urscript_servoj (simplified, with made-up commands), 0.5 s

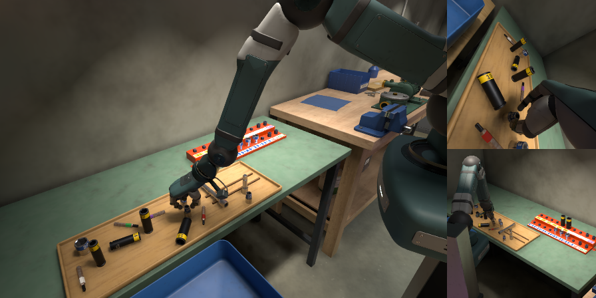R joints -14 53 107 -20 -25, 617 138 50, 15 -23 -96, 83 56 0, 10, tips 15 29 124, 16 66 124, 6 43 73. Torso joints 758. Base. Camera 239 556 554, 44 -75 -49, -87 -49 -3
servoj([-0.2464, 0.9237, 1.8670, -0.3416, -0.4401])
rq_move(227)
set_thumb([0.015, 0.029, 0.124])
set_index([0.016, 0.066, 0.124])
set_middle([0.006, 0.043, 0.073])
set_torso([0.758])
set_base([0.000, 0.000, 0.0000])

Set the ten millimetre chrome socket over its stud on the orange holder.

servoj([-0.2463, 0.9371, 1.8616, -0.3505, -0.4403])
rq_move(229)
set_thumb([0.015, 0.026, 0.124])
set_index([0.015, 0.067, 0.125])
set_middle([0.006, 0.043, 0.074])
